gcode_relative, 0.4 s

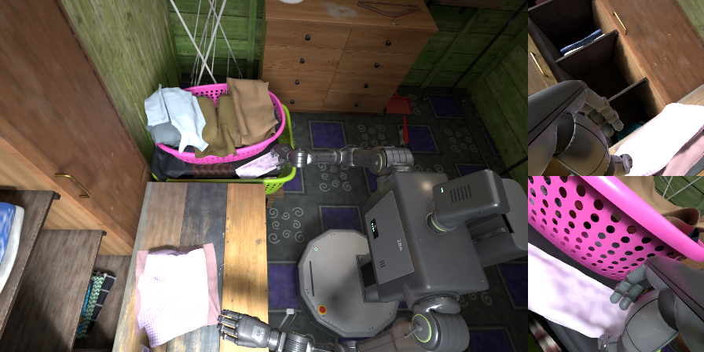R 430 -560 318, 5 -11 -99, 42 -90 12, 48, tips 18 23 148, 25 89 149, 4 88 149, -15 89 145, -33 91 130. L 650 213 486, 64 -25 -73, -71 18 -68, 37, tips 18 -28 148, 25 -83 149, 5 -83 149, -15 -83 145, -33 -85 130. Camera 624 276 1616, -8 -49 -87, -100 2 8

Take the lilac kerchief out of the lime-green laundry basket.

T1 G91 G1 X6.4 Y-12.8 Z-19.4 A3.4 B1.6 C-0.1 S48.2
T2 G91 G1 X0.0 Y0.0 Z0.0 A0.0 B0.0 C0.0 S36.9
